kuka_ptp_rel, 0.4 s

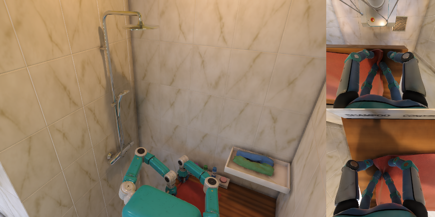R joints 95 8 -71 58 -94 91 23, 494 66 19, 1 0 -100, -70 -71 0, 33, tips 0 -31 123, 31 0 123, 0 16 126, -6 0 122. L joints 93 41 -79 129 -90 79 -119, 305 72 19, 0 -6 -100, -70 71 -4, 29, tips 0 29 123, 28 0 123, 0 -13 126, -6 0 122. Torso joints 330. Base. Camera -615 -357 1357, 77 42 -49, 47 -88 0

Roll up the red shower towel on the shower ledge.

R: PTP_REL {A1 -1.99, A2 5.24, A3 2.49, A4 7.10, A5 0.76, A6 -2.48, A7 1.39}
R: GRIP(16.9)
R: SET_middle({middle_x 0.0, middle_y -2.4, middle_z -1.2})
L: PTP_REL {A1 4.52, A2 -6.01, A3 -0.63, A4 -4.92, A5 4.99, A6 5.68, A7 1.42}
L: GRIP(13.7)
